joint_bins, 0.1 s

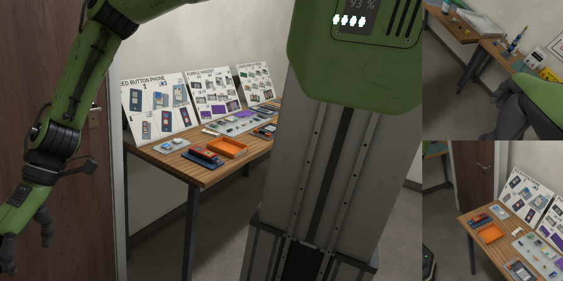R joints -55 66 95 -2 62, 242 -460 134, 0 0 -100, 100 9 0, 58, tips 15 10 124, 21 83 125, 4 83 125, -12 84 122. Torso joints 924. Base. Camera 474 -3 584, -83 -38 -40, -46 89 10

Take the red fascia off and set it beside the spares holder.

128 128 128 128 128 153 128 128 128 128 128 128 128 128 128 128 128 128 128 110 128 128
